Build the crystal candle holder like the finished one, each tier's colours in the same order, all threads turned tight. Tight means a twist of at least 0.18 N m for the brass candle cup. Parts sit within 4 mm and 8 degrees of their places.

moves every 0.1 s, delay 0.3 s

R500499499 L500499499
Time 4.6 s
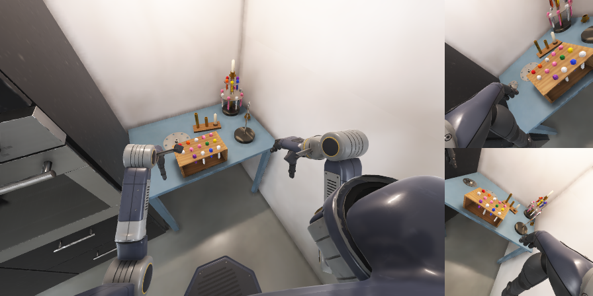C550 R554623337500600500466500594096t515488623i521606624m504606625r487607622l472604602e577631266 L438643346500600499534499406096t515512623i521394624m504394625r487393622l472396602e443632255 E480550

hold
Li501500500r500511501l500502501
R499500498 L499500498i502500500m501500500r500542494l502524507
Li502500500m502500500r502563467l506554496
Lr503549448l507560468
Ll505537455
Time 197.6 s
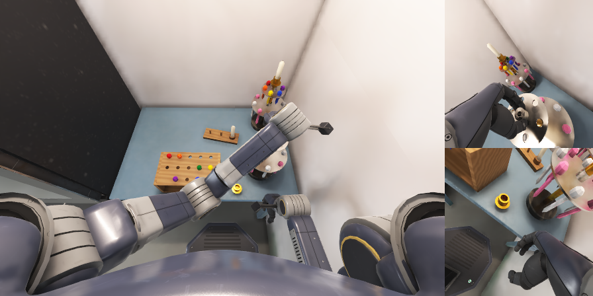C559 R548684280500591458500542591041t515519624i524575626m507574625r490540566l478539560e556619201 L549627340502600501482501402020t514473624i524440625m506437625r490457556l478459551e484617279 E500559

hold
L499500499
hold
hold
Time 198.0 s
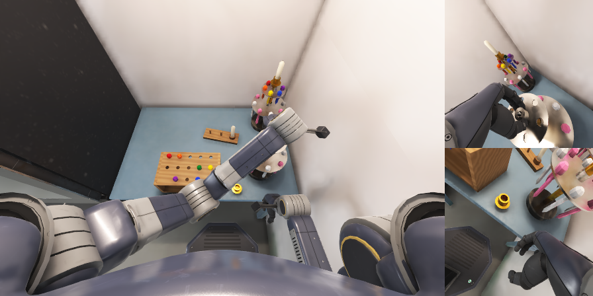C559 R548684280500591458500542591041t515519624i524575626m507574625r490540566l478539560e556619201 L549631340502600501482501402020t514473624i524440625m506437625r490457556l478459551e483618278 E500559

Lt501491498i499505499m500504499
L499499499500499500500t500499500i500501500m500501500
Lt500502500i500499500m500499500
L499499499500499500500t500503500i500497500m500497500
L498500499500498500500t500503500i500496500m500496500
L498498498t500506500i500489500m500492500r500501502l500501502
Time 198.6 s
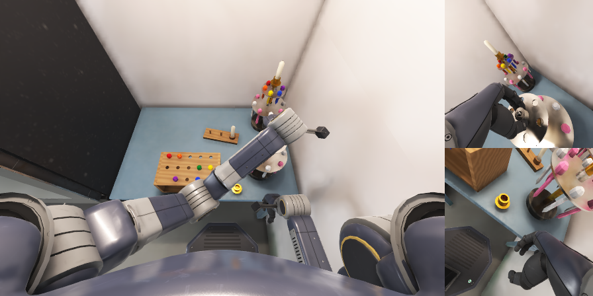C559 R548684280500591458500542591041t515519624i524575626m507574625r490540566l478539560e556619201 L549631340502600501482501402021t514474624i524439626m506437626r490457556l478459551e483618278 E500559

L499491498t501505500i500489500m500492500r501504503l500501504
L497483499t501503500r500501505l500501503
L486483499r500501503l501501505e500500499
L473488499r500499505
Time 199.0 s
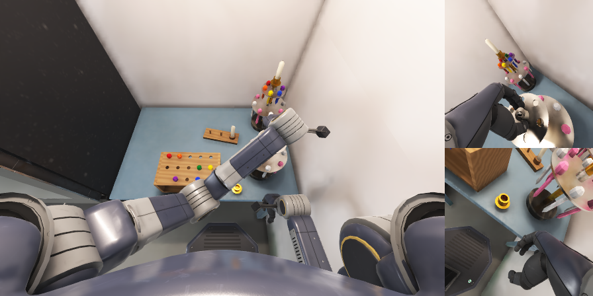C559 R548684280500591458500542591041t515519624i524575626m507574625r490540566l478539560e556619201 L549631340502600501484501401031t514478624i524434626m506432626r490457556l478459552e484618278 E500559

L457498499l501501504
L444506499t500499500r500499503l500500502
L438511499r500500502l500500501
L438514499500500501500
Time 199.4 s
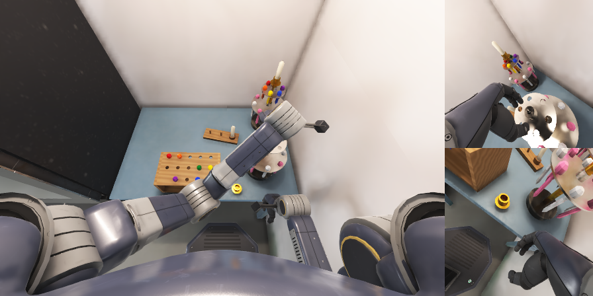C559 R548684280500591458500542591041t515519624i524575626m507574625r490540566l478539560e555619201 L543625340502600501484501401041t515481624i524426626m506426626r490459562l478461557e483618278 E500559

L440516499r500501501
L441517499r500501501
L441518499
L441518500500500501500
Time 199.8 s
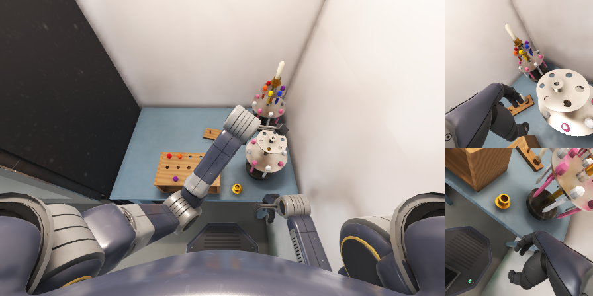C559 R548684280500591458500542591041t515519624i524575626m507574625r490540566l478539560e556619201 L518629340502600501484501401040t515481624i524426626m506426626r490459565l478461559e469628271 E500559

L441519500
L441519499
L442520499
L442521500500500501500
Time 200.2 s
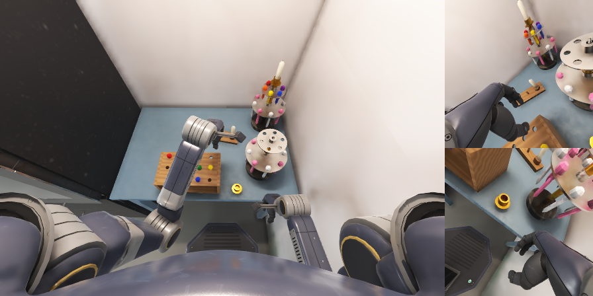C559 R548684280500591458500542591041t515519624i524575626m507574625r490540566l478539560e556619201 L492637340501600501484501401040t515481624i524426626m506426626r490460566l478461559e456633260 E500559

L443522500
L444522499500500501500
L447522499
L454521500
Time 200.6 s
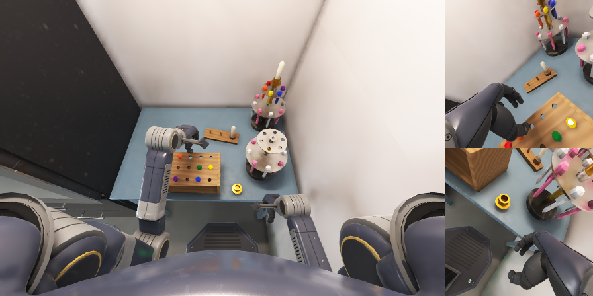C559 R548684280500591458500542591041t515519624i524575626m507574625r490540566l478539560e556619201 L466646340501600501484501401040t515481624i524426626m506426626r490460566l478461559e450635249 E500559

L468518500
L482514499
L492508499
hold
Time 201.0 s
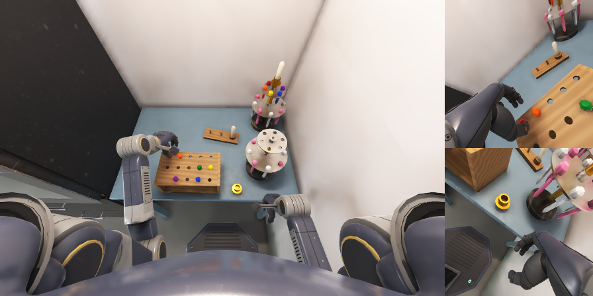C559 R548684280500591458500542591041t515519624i524575626m507574625r490540566l478539560e556619201 L444656340501600500483500401040t515481624i524426626m506426626r490460566l478461559e449635245 E500559

hold
L501499499
hold
hold
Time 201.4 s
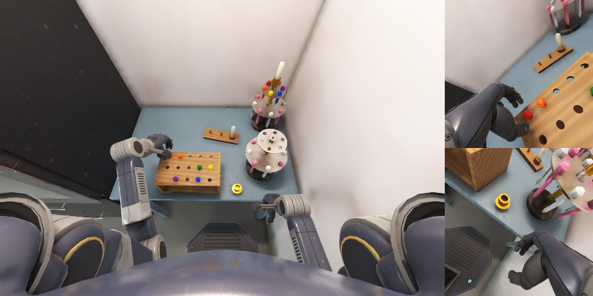C559 R548684280500591458500542591041t515519624i524575626m507574625r490540566l478539560e556619201 L438660340500600500483500401040t515481624i524426626m506426626r490460566l478461559e450635245 E500559

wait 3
L501500499
hold
L501499499
hold
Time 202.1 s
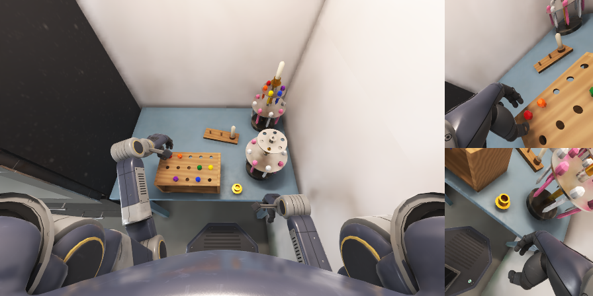C559 R548684280500591458500542591041t515519624i524575626m507574625r490540566l478539560e556619201 L439660340500600500483500401040t515481624i524426626m506426626r490460566l478461559e449635245 E500559

hold
L501507499500494500500t500496500i500506500m500505500
L501515499500490500500t500495500m500506500
L501515499500493500500t500495500
L501511499i500503499m500502499
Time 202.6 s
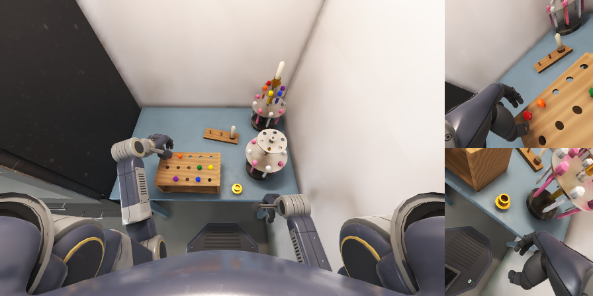C559 R548684280500591458500542591041t515519624i524575626m507574625r490540566l478539560e556619201 L439660340500600500485500401040t515480624i524426626m506426626r490460566l478461559e449635244 E500559

L500506499t500492498i499505498m500504498r500500498l501500499
L500502500t500499500i500500499m501500500r499500500l501500500
Li500498501r500500501
Lm500498501r500500501l500500501
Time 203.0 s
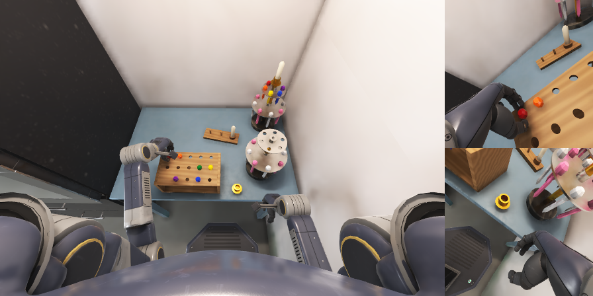C559 R548684280500591458500542591041t515519624i524575626m507574625r490540566l478539560e556619201 L439666340500600500493500400028t515475624i524433625m506432625r490460566l478461559e449635241 E500559

Lt500497500i500502500m500504500
Lt500495500i500506500m500505500
Lm500505500
Lt500496500i500505500m500505500
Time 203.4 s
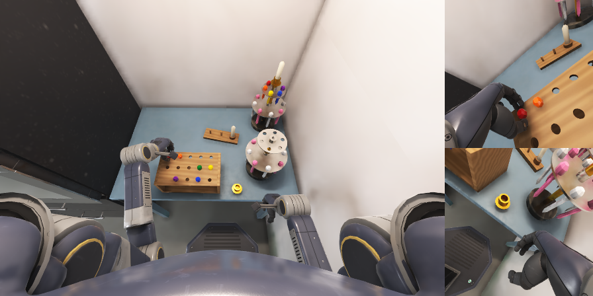C559 R548684280500591458500542591041t515519624i524575626m507574625r490540566l478539560e556619201 L439667340500600500493500400027t515474624i524432626m506432625r490460566l479461560e449635241 E500559

Lt500501500i500506500m500505500
Li500506500m500500499
Lt500498499i500501499m500502499
Lt500492498i500501499m500503499r500500499l500500499
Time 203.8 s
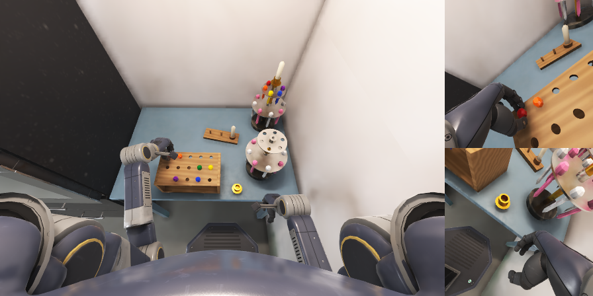C559 R548684280500591458500542591041t515519624i524575626m507574625r490540566l478539560e556619201 L439667340500600500493500400017t515470625i524438626m507438626r490460566l479461560e449635241 E500559

Lt501488498i499502499m500505499r500500497l500500497
Lt501490498i499503499l501500497
L500499499m499505498r500500497
L500497499i499504499r500500497l501499498
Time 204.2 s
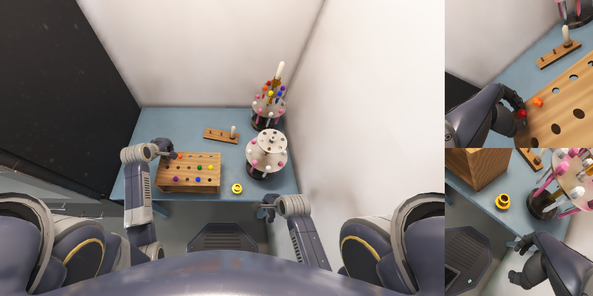C559 R548684280500591458500542591041t515519624i524575626m507574625r490540566l478539560e556619201 L439667340500600500493500400016t515470624i524440625m507439625r490460566l479461559e449635241 E500559

L500494500t500492498l500500498
L500492500r500500497l500500498
L500492499l500500498
L500493499r500499497l500499498
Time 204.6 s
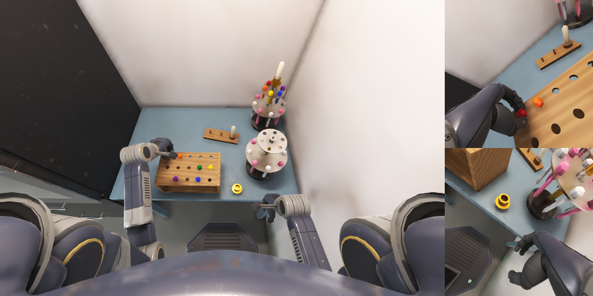C559 R548684280500591458500542591041t515519624i524575626m507574625r490540566l478539560e556619201 L439666340500600500493500400015t515469624i524440626m506439626r490460562l479460556e449635241 E500559

L500494499
L500494499
L500494499r500499499l500499498
L500494499
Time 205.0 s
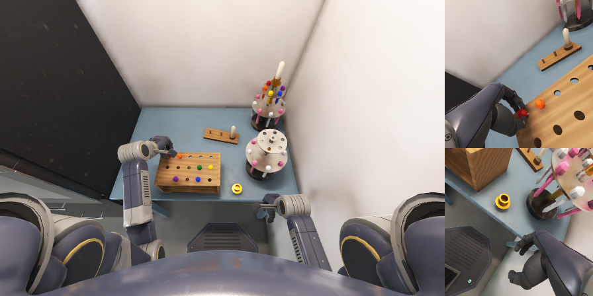C559 R548684280500591458500542591041t515519624i524575626m507574625r490540566l478539560e556619201 L439663340500600500493500400015t515469624i523440626m506439626r490460558l479460553e449635242 E500559

L500493500
L500490500r499499499
L501488499
L500485499
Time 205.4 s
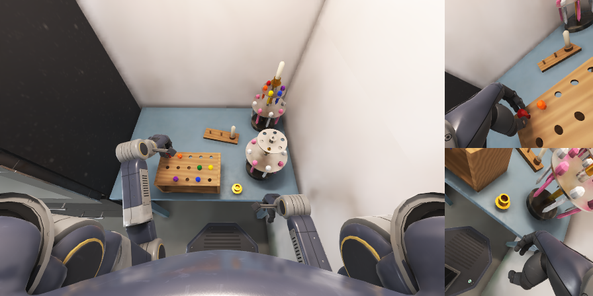C559 R548684280500591458500542591041t515519624i524575626m507574625r490540566l478539560e556619201 L439661340500600500493500400015t515469624i523440626m506439626r490459557l478459551e449635243 E500559

L501480499
L503475499
L509472500
L526470501
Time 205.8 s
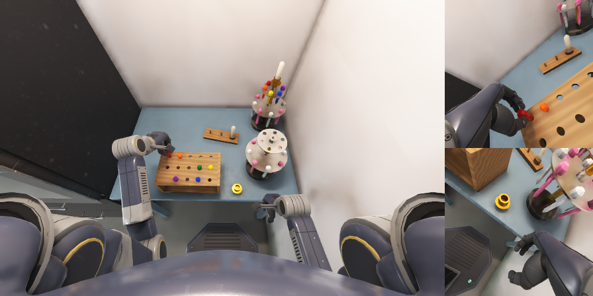C559 R548684280500591458500542591041t515519624i524575626m507574625r490540566l478539560e556619201 L439655340500600500493500400015t515469624i523440626m506439626r490458557l478459551e449635245 E500559

L543470502500501500500
L553472503500502500500
L557474504499502500500t499490497m500506497r500499499
L558476504499502500500t499489497i499505498m500507497
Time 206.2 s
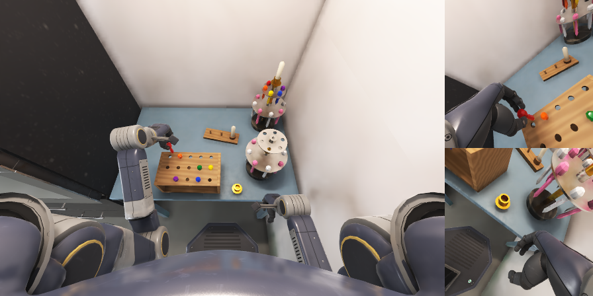C559 R548684280500591458500542591041t515519624i524575626m507574625r490540566l478539560e556619201 L447643341500600500493500400015t515469624i523440626m506439626r490458557l478459551e450635251 E500559

L559477503500502500500t500489497e520493526
L559479503500502500500
L559479503500502500500
L559480504500502499500
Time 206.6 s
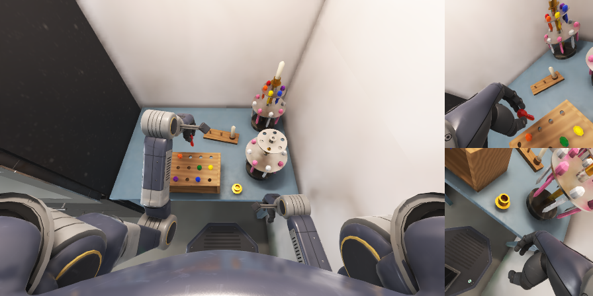C559 R548684280500591458500542591041t515519624i524575626m507574625r490540566l478539560e556619201 L472632343500600500490500400014t515469624i523441625m506439625r490457556l478459551e454633261 E500559

L559481504500503499500
L560482503
L560482503501502500500
L560483503
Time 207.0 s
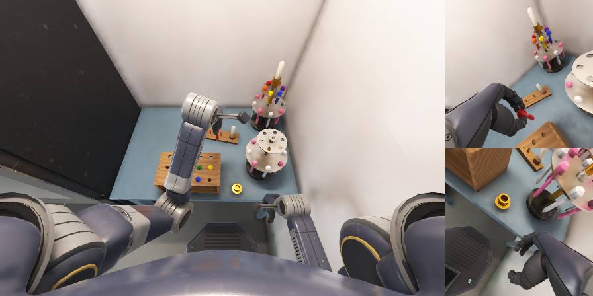C559 R548684280500591458500542591041t515519624i524575626m507574625r490540566l478539560e556619201 L498623345500600500488500401014t515469624i523441625m506439625r490457556l478459551e464628273 E500559

L558485504500502499500
L552488503
L544491503
L530498502
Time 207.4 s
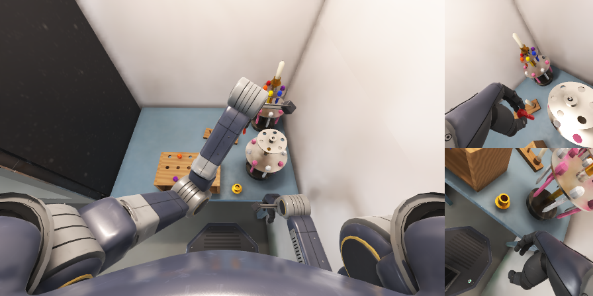C559 R548684280500591458500542591041t515519624i524575626m507574625r490540566l478539560e556619201 L525615347500600500485500401014t515469624i523441625m506439625r490457556l478459551e478619282 E500559

L516503500
L505503499
L500501499
hold
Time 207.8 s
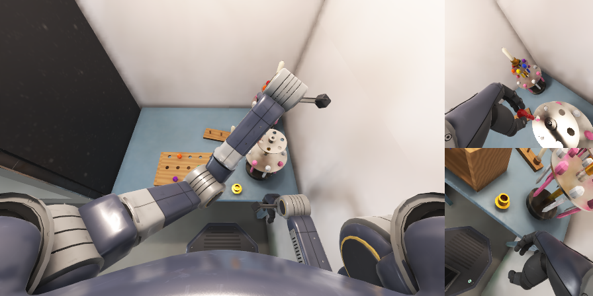C559 R548684280500591458500542591041t515519624i524575626m507574625r490540566l478539560e556619200 L542613348500600500484500401014t515469624i523441625m506439625r490457556l478459551e487610285 E500559

hold
hold
hold
hold
hold
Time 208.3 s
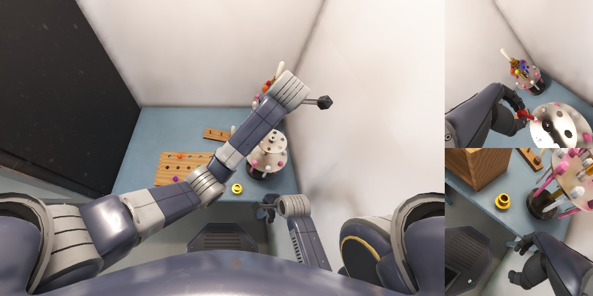C559 R548684280500591458500542591041t515519624i524575626m507574625r490540566l478539560e556619201 L543614348500600500484500401014t515469624i523441625m506439625r490457556l478459551e488610285 E500559

hold
L498499499
L497499499
hold
Li500504499m500508497
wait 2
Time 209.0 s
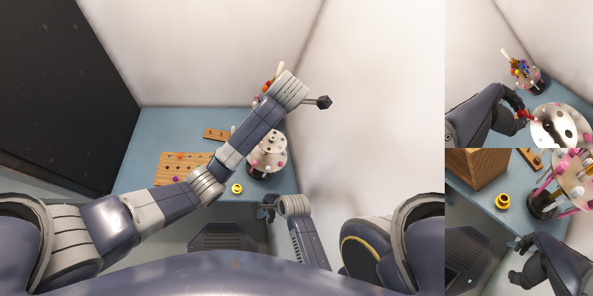C559 R548684280500591458500542591041t515519624i524575626m507574625r490540566l478539560e556619201 L543614348500600500484500401014t515469624i523441625m506439625r490457556l478459551e488610285 E500559

L499504498501500501500
L499509497501500502500
L499514497
L498519499
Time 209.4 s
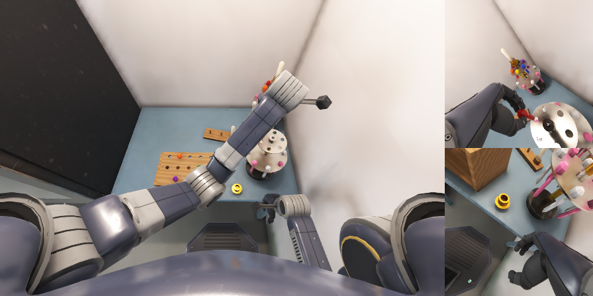C559 R548684280500591458500542591041t515519624i524575626m507574625r490540566l478539560e556619201 L542614348500600500484500401014t515469624i524441625m507439625r490457556l478459551e488610285 E500559

L498527499
L499531499
L499526499
L499516499
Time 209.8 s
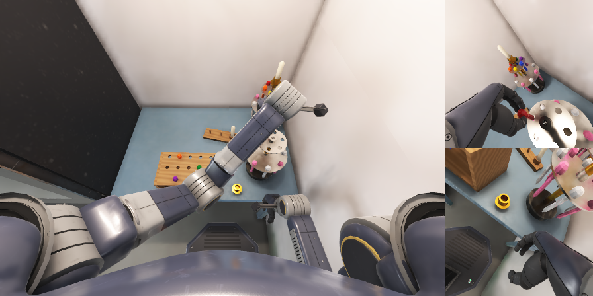C559 R548684280500591458500542591041t515519624i524575626m507574625r490540566l478539560e556619201 L542620348498600501484500401014t515469624i524441625m507439625r490457556l478459551e486613283 E500559

L499507499
hold
hold
Lt501491498i499503499m499506497
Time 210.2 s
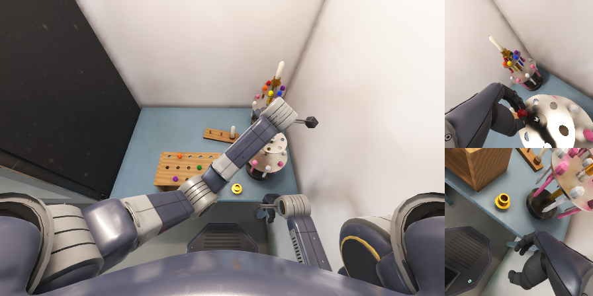C559 R548684280500591458500542591041t515519624i524575626m507574625r490540566l478539560e556619201 L542631348498600501484501401014t515469624i524441625m507439625r490457556l478459551e483617280 E500559

L499499499500501500500t500497499i500501500m500502499
Lt500501500i500499500m500499500
L499499499500502500500t500502500i500498500m500498500
Lt500503500i500496500m500497500
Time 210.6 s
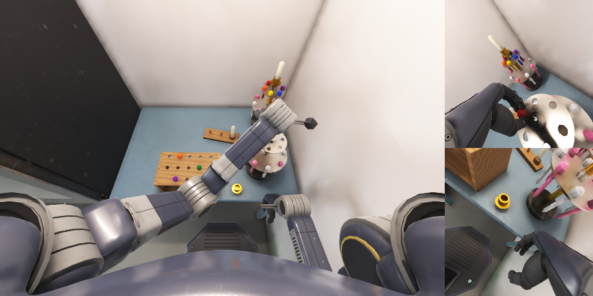C559 R548684280500591458500542591041t515519624i524575626m507574625r490540566l478539560e556619201 L542632348498600501484501401014t515469624i524441625m506439625r490457556l478459551e482617280 E500559

L499498499500501500500t500504500i500495500m500496500
L499491499t500504500i500493500m500494500r500502504l500500503
L498483498r500501503l500501503
L492481494500502499500t500501500r500502507l501502506
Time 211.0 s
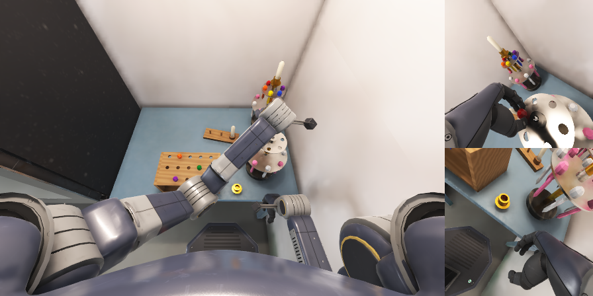C559 R548684280500591458500542591041t515519624i524575626m507574625r490540566l478539560e556619201 L542632348498600501482500402019t515472625i524438625m506437625r490457556l478459551e482617280 E500559

L483486490500504500500l500501503
L467498482500506500500r500500504l500500503
L455509476500509500500r500500502l500500502
L449517472500512500500r500500502
